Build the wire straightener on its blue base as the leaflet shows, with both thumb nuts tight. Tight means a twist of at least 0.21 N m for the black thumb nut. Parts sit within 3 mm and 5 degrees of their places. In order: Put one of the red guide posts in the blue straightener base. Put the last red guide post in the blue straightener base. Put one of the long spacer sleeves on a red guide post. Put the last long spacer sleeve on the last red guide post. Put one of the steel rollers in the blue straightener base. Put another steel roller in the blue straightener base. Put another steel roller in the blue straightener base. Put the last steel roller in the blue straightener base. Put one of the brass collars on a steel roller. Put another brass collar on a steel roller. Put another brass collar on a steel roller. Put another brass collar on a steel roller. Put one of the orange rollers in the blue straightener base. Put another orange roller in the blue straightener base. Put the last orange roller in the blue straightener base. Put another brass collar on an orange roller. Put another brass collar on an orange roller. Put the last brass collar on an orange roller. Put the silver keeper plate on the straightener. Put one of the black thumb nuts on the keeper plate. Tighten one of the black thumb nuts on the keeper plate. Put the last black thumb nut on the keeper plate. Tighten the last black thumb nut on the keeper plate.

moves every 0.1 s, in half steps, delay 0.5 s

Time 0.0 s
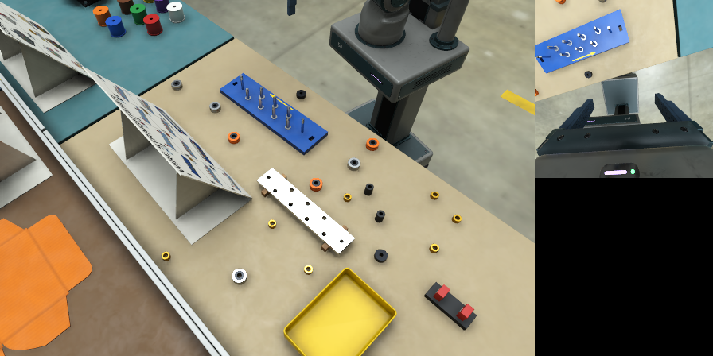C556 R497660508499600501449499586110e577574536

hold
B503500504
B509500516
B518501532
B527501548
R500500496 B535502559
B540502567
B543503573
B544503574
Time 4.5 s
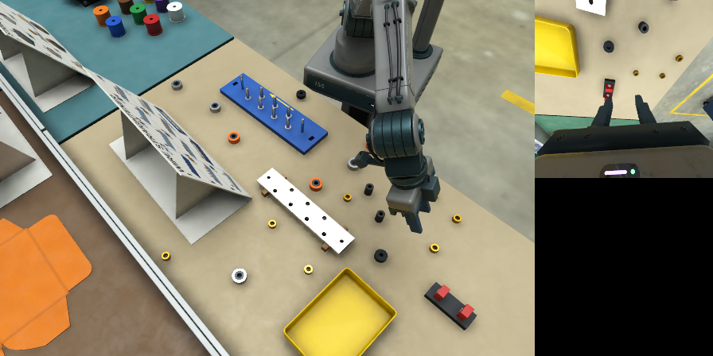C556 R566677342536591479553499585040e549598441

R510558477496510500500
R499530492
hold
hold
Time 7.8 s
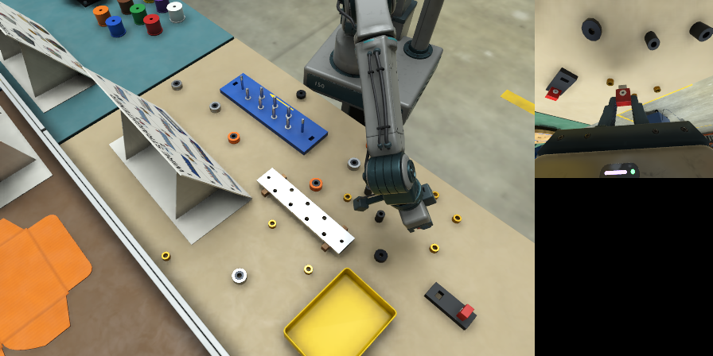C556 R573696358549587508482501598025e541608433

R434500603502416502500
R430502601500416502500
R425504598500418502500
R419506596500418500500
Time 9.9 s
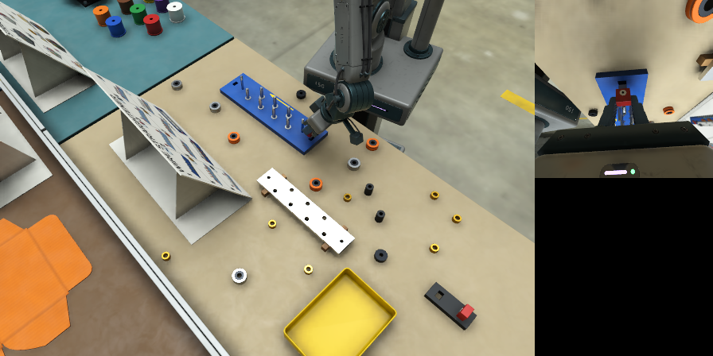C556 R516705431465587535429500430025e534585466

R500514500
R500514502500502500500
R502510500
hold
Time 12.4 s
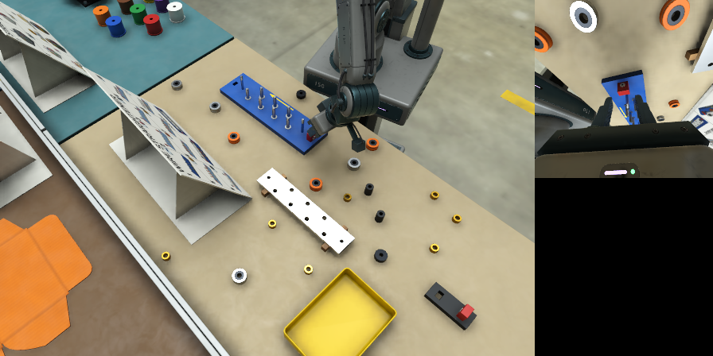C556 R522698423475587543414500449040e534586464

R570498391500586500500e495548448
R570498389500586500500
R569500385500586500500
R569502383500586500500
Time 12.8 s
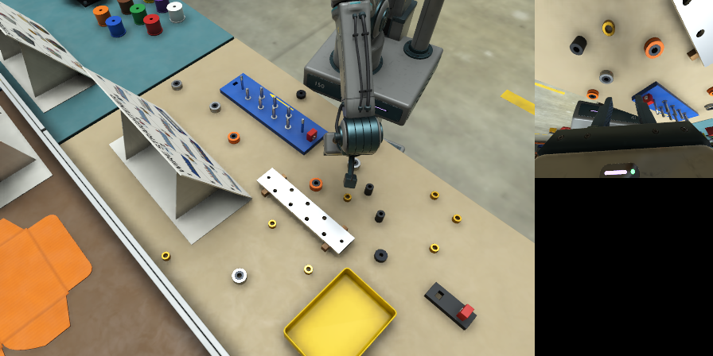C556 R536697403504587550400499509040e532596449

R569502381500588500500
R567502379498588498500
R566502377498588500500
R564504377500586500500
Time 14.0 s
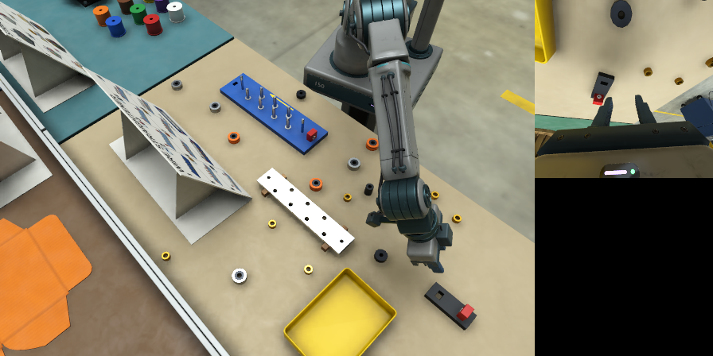C556 R579698329547587482537499593040e547618425

R499508492
hold
hold
hold
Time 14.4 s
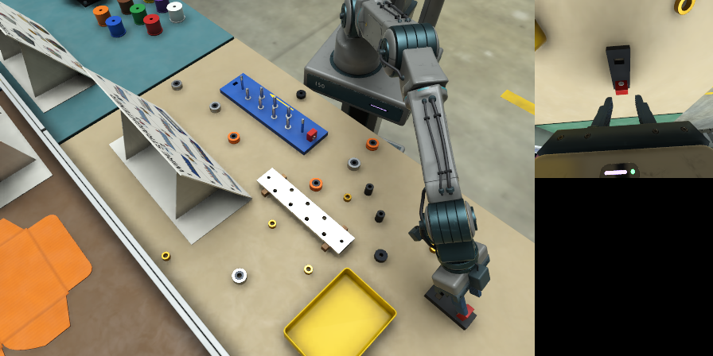C556 R589702310535587464573499569040e562630417

hold
R498500500
hold
hold
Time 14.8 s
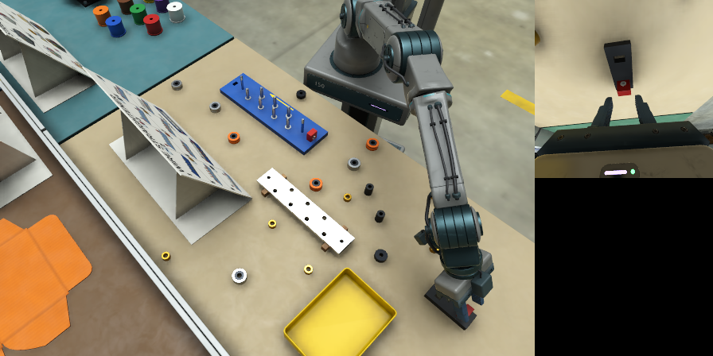C556 R590704308532587462576500565040e564633416

hold
R502508500500496500500
R506516499500494498500
R504526500
R502526500500498500500
R502520500
R502510500500500500460
hold
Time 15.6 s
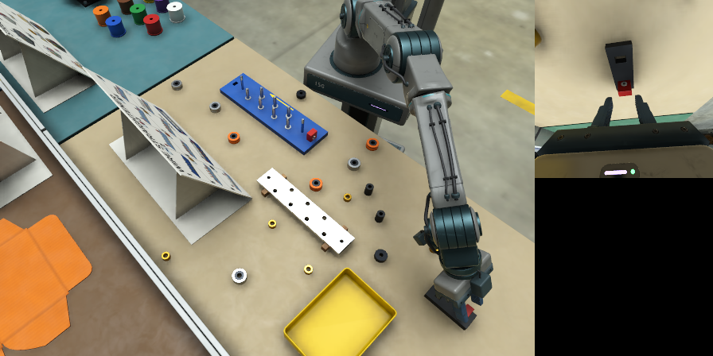C556 R589705308533587462575500566040e564634416

hold
hold
R500496500
R498476500
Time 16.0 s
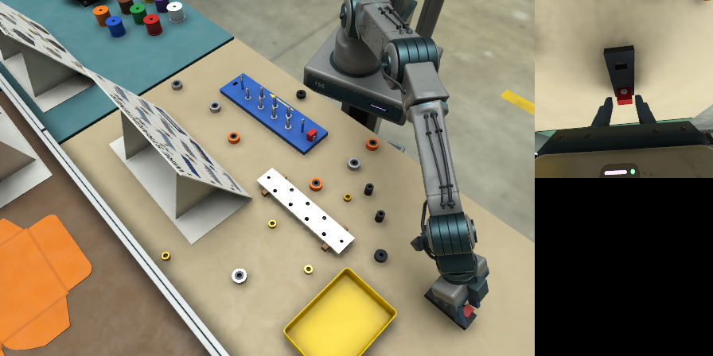C556 R590710308534587463574500567040e564637415

R496450502
R485420510
R470404521
R445404537500498500500
R425420556
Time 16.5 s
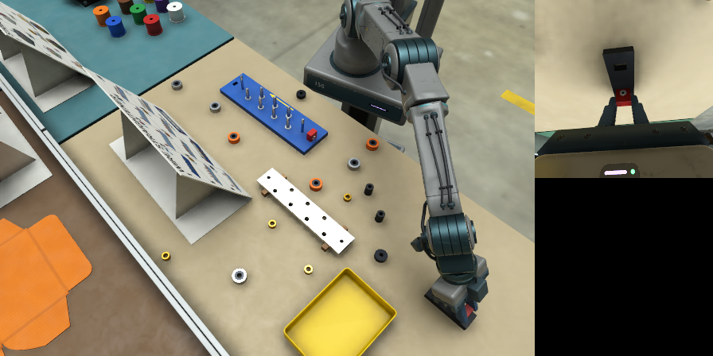C556 R590710308534587463574500567025e564637415

R414438569
R411452579
R410466585
R408474587
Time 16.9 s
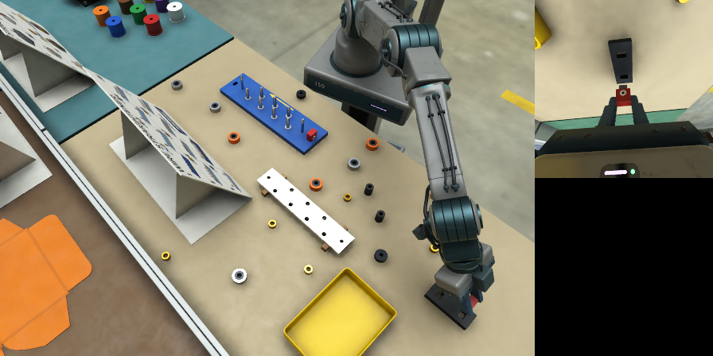C556 R587696310534586463574500567025e562628418

R410480589500498500500
R413482593
R413486595
R415490595
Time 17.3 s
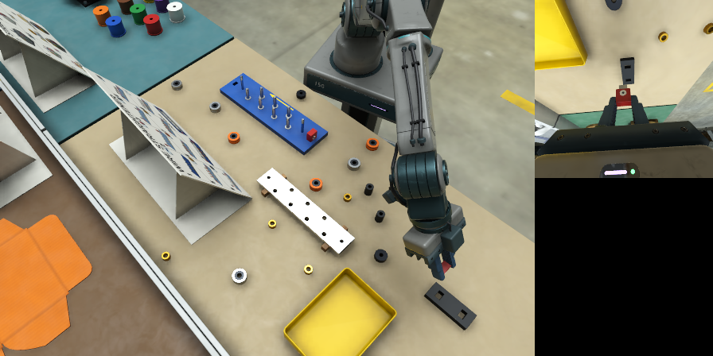C556 R570682323534586463574500568025e553609431

R415492597
R417494599
R417494601
R419496600500498500500
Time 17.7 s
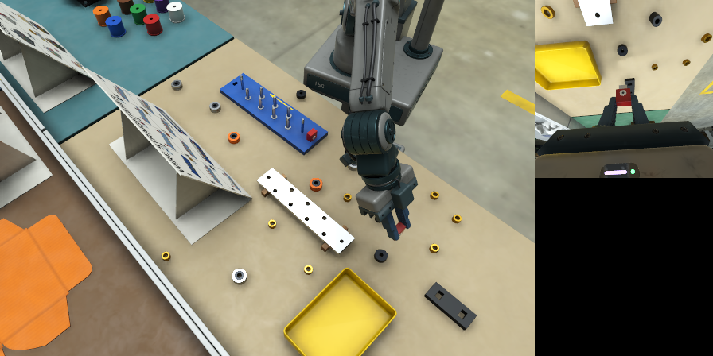C556 R551677342534586463573500568025e544595446

R421498600
R424500602
R426500604
R426500604
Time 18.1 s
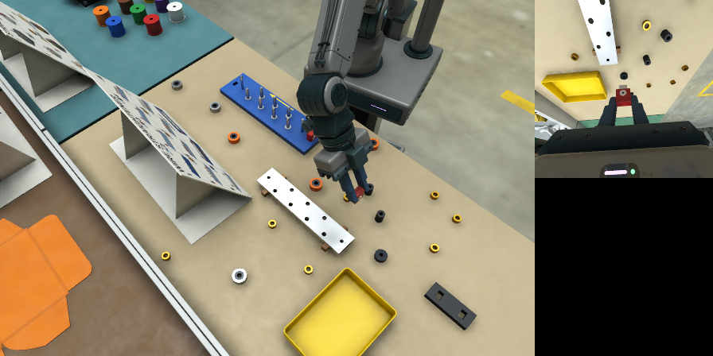C556 R534675362534586463573500568025e539587460

R426502604
R428504606500498502500
R430504607
R432504607
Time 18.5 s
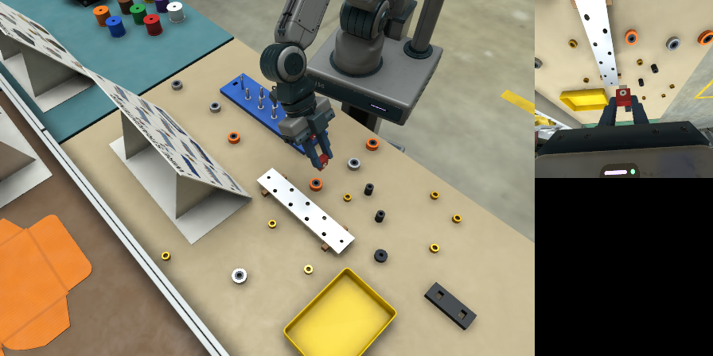C556 R517674383535586463573500569025e537582472

R432508607
R434510609
R436510611
R438512611
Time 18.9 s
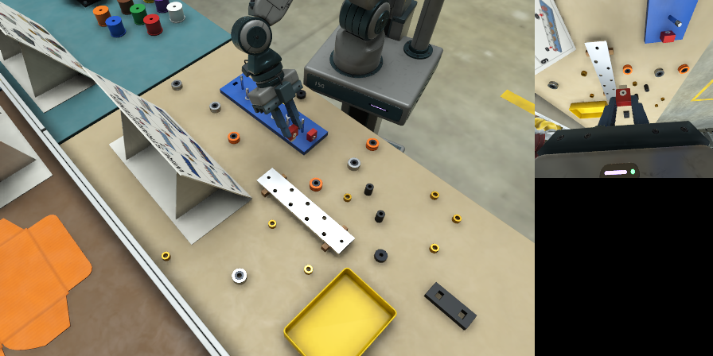C556 R502674406535586463572500569025e535579481

R440516610e466506523
R443520612
R447526614
R451532611
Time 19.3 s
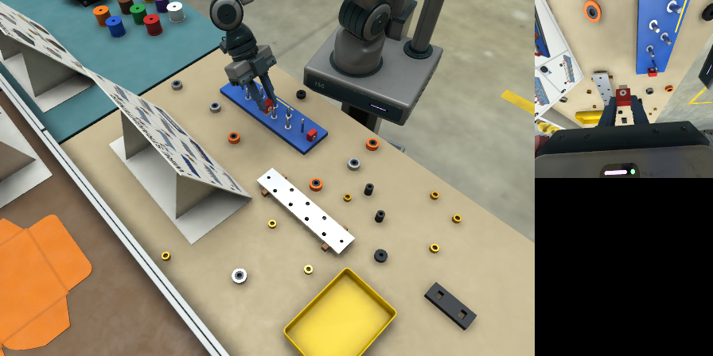C556 R487676429534586463572501569025e533578487

R454542609
R460554606
R469572591
R479584570
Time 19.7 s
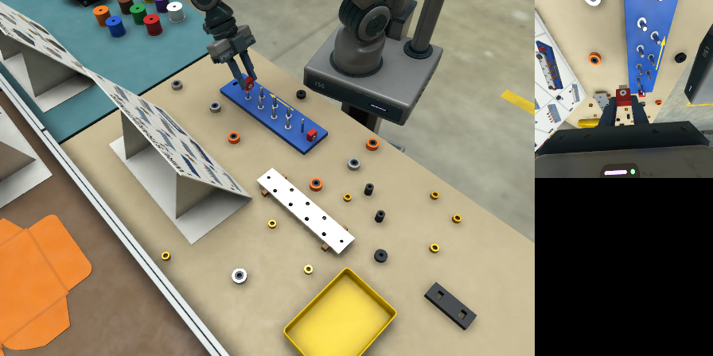C556 R475679452535586464572500569025e526580492

R490574541500500502500
R498552516
R500530504
R498516500
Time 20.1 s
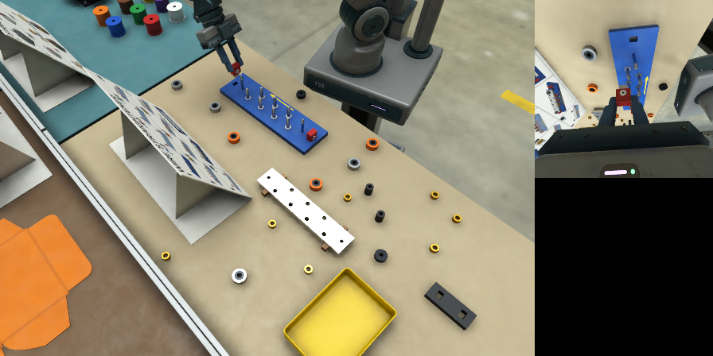C556 R465688476535586464572500569025e516584495

hold
R500500500
hold
hold
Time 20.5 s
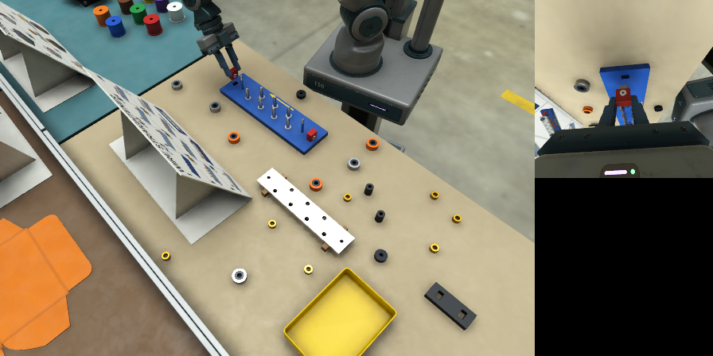C556 R463702486535586464572500570025e505590497

hold
hold
R502500500
hold
hold
